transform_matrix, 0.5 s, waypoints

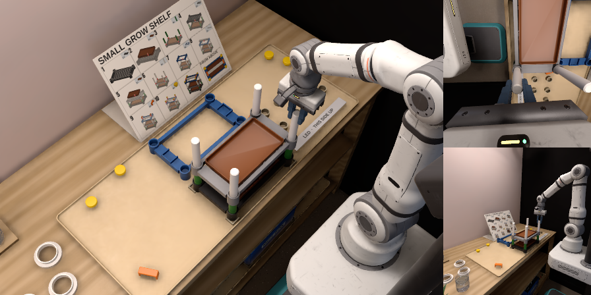R 389 -83 235, 0 0 -100, 100 9 0, 21. Base. Camera -27 625 1286, 39 -40 -83, -71 -70 0
matrix: -0.090 0.996 0.000 0.389 0.996 0.090 -0.001 -0.083 -0.001 0.000 -1.000 0.235; gripper: 0.021
base: 0.000 0.000 0.000

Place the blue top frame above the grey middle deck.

matrix: -0.089 0.996 0.001 0.390 0.996 0.089 -0.001 -0.083 -0.001 0.001 -1.000 0.240; gripper: 0.036
